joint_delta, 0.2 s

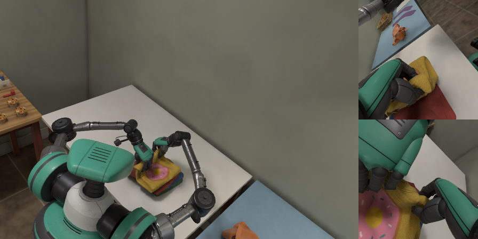R joints 106 25 -79 79 109 -70 -34, 567 26 117, -1 -1 -100, 7 100 -1, 7, tips 17 38 123, 20 60 126, 4 59 126, -13 51 122, -28 53 109. L joints 95 46 -67 114 107 -74 -27, 439 34 120, 0 -1 -100, 6 100 -1, 5, tips 15 -37 124, 20 -58 126, 2 -56 126, -12 -50 122, -28 -51 110. Torso joints 140. Base. Camera -355 -477 1197, 71 33 -61, 54 -82 18

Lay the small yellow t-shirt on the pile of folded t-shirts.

R485501502505496518496493t504537479i500474489m501484492r500500500l500500500 L498505493505489495499495t506462479i499526488m502513493r501507497l501500499 B500500500
